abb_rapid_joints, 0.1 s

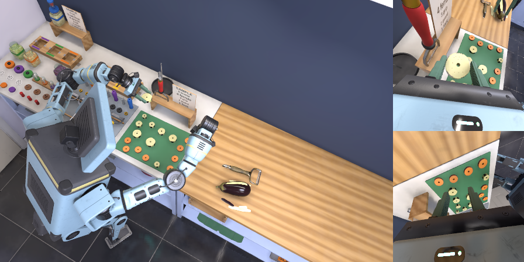R joints 114 21 -61 48 91 -115 -74, 611 -204 180, -26 26 -93, -94 -30 18, 44. L joints 104 52 -61 107 -89 61 -4, 572 153 224, 42 -64 -64, -83 -55 0, 54. Torso joints 411. Base. Camera 100 -737 1612, 35 34 -87, 77 -64 5
T_ROB_R: MoveAbsJ [113.9,21.1,-61.0,48.1,91.0,-115.5,-74.5], vmax, fine, tool0;
T_ROB_R: g_MoveTo 44.1;
T_ROB_L: MoveAbsJ [104.2,51.7,-60.9,106.8,-88.7,61.0,-3.5], vmax, fine, tool0;
T_ROB_L: g_MoveTo 54.5;
Set_torso [410.6];
Set_base [0.0,0.0,0.0];

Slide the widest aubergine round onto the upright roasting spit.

T_ROB_R: MoveAbsJ [113.9,21.0,-61.1,48.0,91.0,-115.4,-74.5], vmax, fine, tool0;
T_ROB_L: MoveAbsJ [107.5,55.1,-60.5,104.5,-88.9,63.1,-0.5], vmax, fine, tool0;
T_ROB_L: g_MoveTo 49.5;
